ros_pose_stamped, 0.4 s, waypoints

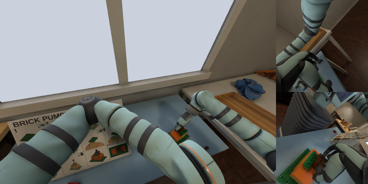R 453 -239 79, 2 1 -100, -47 88 0, 16, tips 14 19 91, 15 58 91, 5 37 53. L 248 -195 178, 0 0 -100, -30 96 0, 36, tips 13 -6 95, 13 -73 96, 5 -36 62. Base. Head -1 28. Camera 193 -3 567, 77 -1 -64, -1 -100 0
right_pose: {position: {x: 0.4529, y: -0.2392, z: 0.0787}, orientation: {x: -0.243, y: 0.970, z: 0.001, w: 0.010}}
right_gripper: {position: 0.0164}
right_thumb: {thumb_x: 0.0140, thumb_y: 0.0188, thumb_z: 0.0907}
right_index: {index_x: 0.0150, index_y: 0.0581, index_z: 0.0915}
right_middle: {middle_x: 0.0052, middle_y: 0.0374, middle_z: 0.0526}
left_pose: {position: {x: 0.2477, y: -0.1947, z: 0.1784}, orientation: {x: -0.149, y: 0.989, z: 0.001, w: 0.001}}
left_gripper: {position: 0.0364}
left_thumb: {thumb_x: 0.0127, thumb_y: -0.0057, thumb_z: 0.0952}
left_index: {index_x: 0.0128, index_y: -0.0732, index_z: 0.0956}
left_middle: {middle_x: 0.0055, middle_y: -0.0362, middle_z: 0.0621}
base: {forward: 0.0000, left: 0.0000, turn_left: 0.000}
head: {pan: -0.014, tilt: 0.491}

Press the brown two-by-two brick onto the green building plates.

right_pose: {position: {x: 0.4526, y: -0.2389, z: 0.0674}, orientation: {x: -0.243, y: 0.970, z: 0.002, w: 0.009}}
right_gripper: {position: 0.0010}
right_thumb: {thumb_x: 0.0147, thumb_y: 0.0335, thumb_z: 0.0849}
right_index: {index_x: 0.0172, index_y: 0.0427, index_z: 0.0841}
right_middle: {middle_x: 0.0052, middle_y: 0.0374, middle_z: 0.0525}
left_pose: {position: {x: 0.2482, y: -0.1948, z: 0.1782}, orientation: {x: -0.149, y: 0.989, z: 0.001, w: 0.001}}
left_thumb: {thumb_x: 0.0129, thumb_y: -0.0058, thumb_z: 0.0954}
left_index: {index_x: 0.0129, index_y: -0.0731, index_z: 0.0957}
left_middle: {middle_x: 0.0055, middle_y: -0.0367, middle_z: 0.0616}
base: {forward: 0.0000, left: -0.0001, turn_left: 0.000}
